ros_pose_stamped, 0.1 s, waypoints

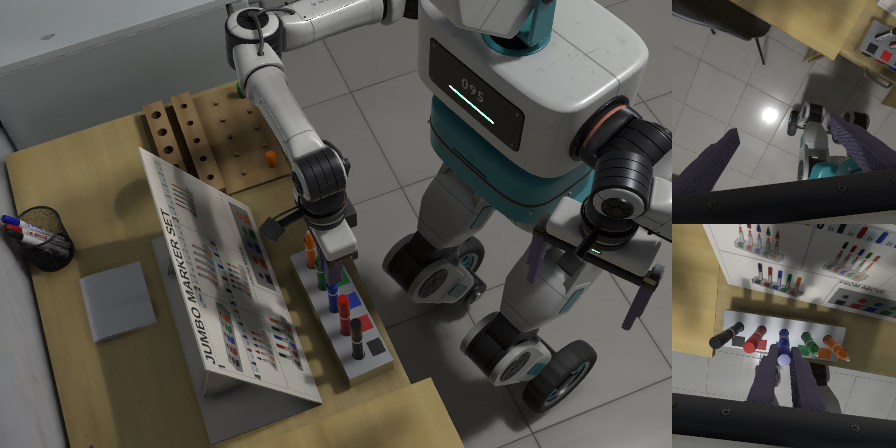R 444 11 165, 1 0 -100, -24 -97 0, 17. L 249 330 306, 0 0 -100, 33 -94 0, 128. Base. Camera 820 625 1398, -30 -46 -84, -79 61 -6
right_pose: {position: {x: 0.4440, y: 0.0108, z: 0.1649}, orientation: {x: 0.992, y: -0.122, z: 0.003, w: 0.001}}
right_gripper: {position: 0.0169}
left_pose: {position: {x: 0.2487, y: 0.3303, z: 0.3057}, orientation: {x: 0.986, y: 0.168, z: 0.001, w: 0.002}}
left_gripper: {position: 0.1280}
base: {forward: 0.0000, left: 0.0000, turn_left: 0.000}

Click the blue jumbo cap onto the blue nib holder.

right_pose: {position: {x: 0.4444, y: 0.0105, z: 0.1584}, orientation: {x: 0.992, y: -0.123, z: 0.004, w: -0.001}}
right_gripper: {position: 0.0000}
left_pose: {position: {x: 0.2491, y: 0.3296, z: 0.3060}, orientation: {x: 0.986, y: 0.168, z: 0.001, w: 0.002}}
base: {forward: 0.0000, left: 0.0001, turn_left: 0.000}
